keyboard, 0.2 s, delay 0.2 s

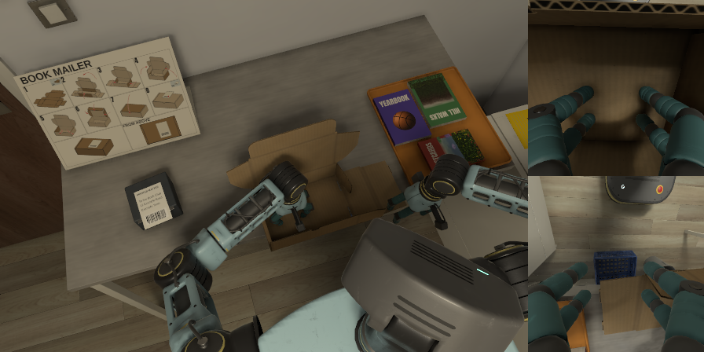R 281 1052 400, -17 98 4, -94 -15 -30, 61, tips 18 -39 131, 19 39 132, -19 39 131, -19 -39 131. L -24 1079 414, -2 100 4, -95 0 -31, 49, tips 19 33 131, 19 -33 131, -19 -33 131, -19 33 131. Base. Camera 1977, -8 90 44, 100 9 0

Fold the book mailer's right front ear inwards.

R> a19 w23 L> z8
